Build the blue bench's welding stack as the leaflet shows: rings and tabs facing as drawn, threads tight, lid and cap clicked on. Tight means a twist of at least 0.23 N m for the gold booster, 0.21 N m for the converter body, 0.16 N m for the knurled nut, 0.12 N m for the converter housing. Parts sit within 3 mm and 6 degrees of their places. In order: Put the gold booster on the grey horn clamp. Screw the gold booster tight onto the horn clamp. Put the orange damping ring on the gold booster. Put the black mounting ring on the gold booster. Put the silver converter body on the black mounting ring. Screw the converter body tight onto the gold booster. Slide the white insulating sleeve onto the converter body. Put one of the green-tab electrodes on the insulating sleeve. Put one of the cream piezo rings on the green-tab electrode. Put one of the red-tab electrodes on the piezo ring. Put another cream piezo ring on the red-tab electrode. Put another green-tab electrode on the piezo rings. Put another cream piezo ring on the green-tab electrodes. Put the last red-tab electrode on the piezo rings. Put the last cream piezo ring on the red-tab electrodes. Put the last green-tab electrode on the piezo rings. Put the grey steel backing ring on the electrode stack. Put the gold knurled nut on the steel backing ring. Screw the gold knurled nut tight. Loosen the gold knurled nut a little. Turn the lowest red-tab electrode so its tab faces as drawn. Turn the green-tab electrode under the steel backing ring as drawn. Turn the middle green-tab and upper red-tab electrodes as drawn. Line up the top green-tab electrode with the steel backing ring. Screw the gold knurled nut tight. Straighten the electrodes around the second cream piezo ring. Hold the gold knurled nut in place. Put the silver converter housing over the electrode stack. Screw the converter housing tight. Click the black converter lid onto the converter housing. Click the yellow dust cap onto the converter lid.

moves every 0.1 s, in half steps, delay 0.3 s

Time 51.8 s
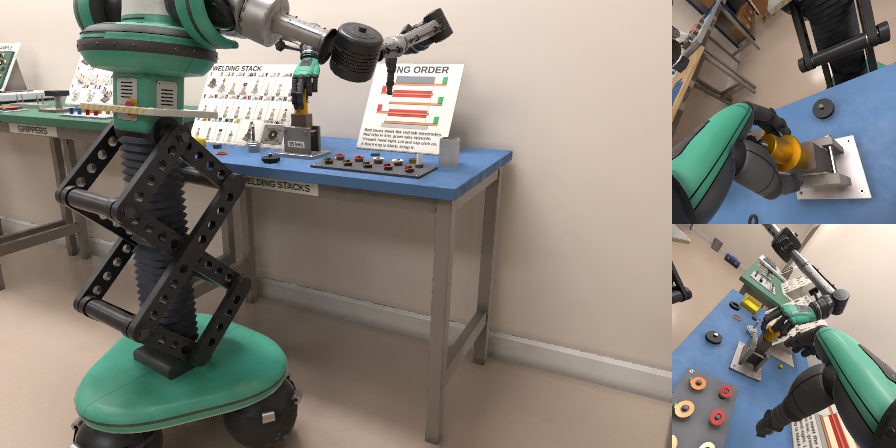C517 R528513626467591526428458555096t515488623i521606624m504606625r487607622l472604602e512495541 L477529669500600500518500598049t515485624i524421625m506422625r490460566l478461560e404475682

L499440498
L499468498
hold
hold
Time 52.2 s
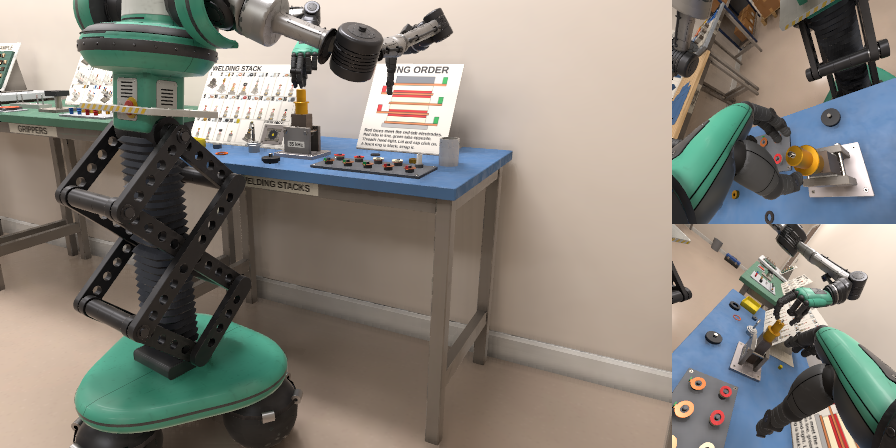C517 R528513626467591526428458555096t515488623i521606624m504606625r487607622l472604602e512495541 L477513669501600500518500598049t515485624i524421625m506422625r490460566l478461560e403467683

hold
Li500499500
Lt500506501i498492501m499509497
Lt500516501i495482501m499525481
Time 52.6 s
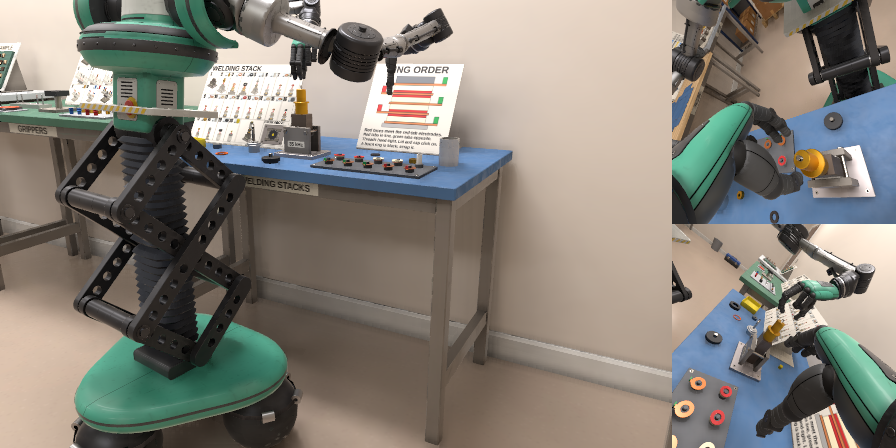C517 R528513626467591526428458555096t515488623i521606624m504606625r487607622l472604602e512495541 L477510669500600500518500598049t515485624i524421625m506422625r490460566l478461560e404467683

Lt500522499i495478499m500532462
Lt500520498i494483497m501521458
Lm501508472
Lm500501489
Lm500501496
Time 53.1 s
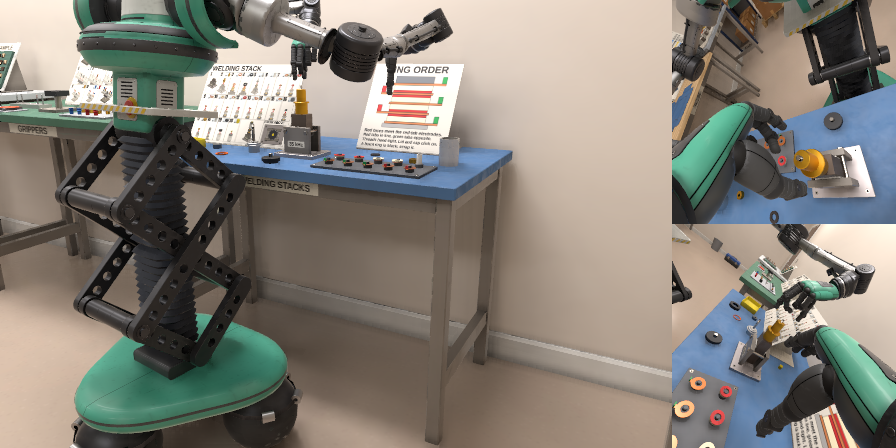C517 R528513626467591526428458555096t515488623i521606624m504606625r487607622l472604602e512495541 L477510669500600500518500598063t515504625i519400626m505453594r490460566l478461560e404467683

Lm500500498
hold
Lt500493502i499506502
L489506501500498500500t500488502i499513502
L474516503501492502500t500485500i500516498
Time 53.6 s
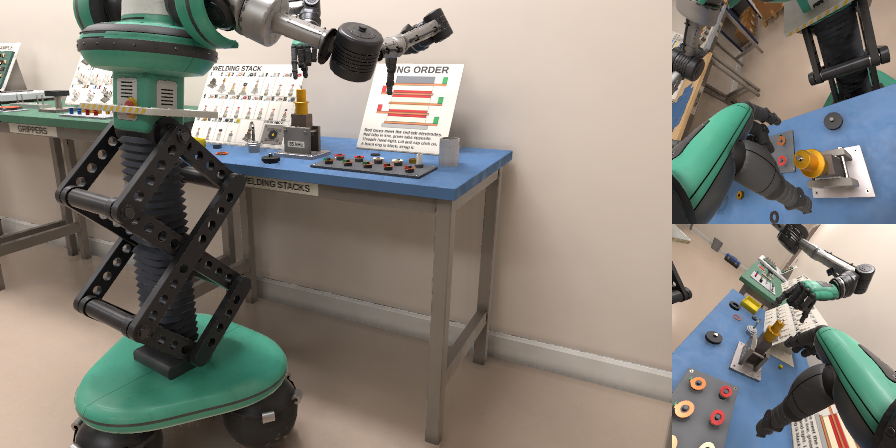C517 R528513626467591526428458555096t515488623i521606624m504606625r487607622l472604602e512495541 L477510669500600500518500598072t515513623i516395624m506456574r490460566l478461560e404467683

L448536509501480502500t500489497i500511496
L423552514499466503500t500491492i500508489e396524560
L403564516499452505500t501489485i501509484e368526559
L395570514500442507500t501487492i500507498r500500499e357526548
